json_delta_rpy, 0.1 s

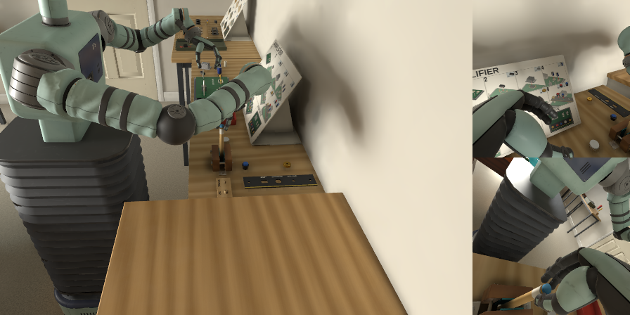R 466 -45 148, -1 0 -100, -82 57 1, 15, tips 12 25 105, 20 53 105, 5 53 105. L 425 226 242, 0 -64 -77, -100 0 0, 44, tips 12 -11 105, 20 -68 106, 5 -68 106. Base. Camera 429 -927 673, 8 80 -59, 100 -7 3

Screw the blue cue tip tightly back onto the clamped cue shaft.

{"right": {"rotation": {"roll": -0.1, "pitch": -0.2, "yaw": 11.7}}}
